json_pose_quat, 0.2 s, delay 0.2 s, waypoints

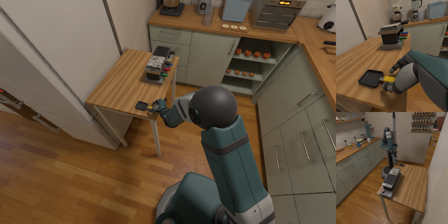R 354 561 29, -18 75 -63, 97 23 0, 18, tips 15 23 124, 15 70 125, 7 43 74. Base. Head 33 56. Camera 0 212 698, 47 30 -83, 54 -84 0
{"arm": {"position": [0.354, 0.561, 0.029], "rotation": [0.335, -0.560, -0.710, -0.267], "gripper": 0.018, "thumb": [0.015, 0.023, 0.124], "index": [0.015, 0.070, 0.125], "middle": [0.007, 0.043, 0.074]}, "base": [0.000, 0.000, 0.000], "head": [0.575, 0.979]}

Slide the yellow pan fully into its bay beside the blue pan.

{"arm": {"position": [0.353, 0.561, 0.020], "rotation": [0.336, -0.558, -0.710, -0.266], "gripper": 0.019, "middle": [0.007, 0.043, 0.073]}}
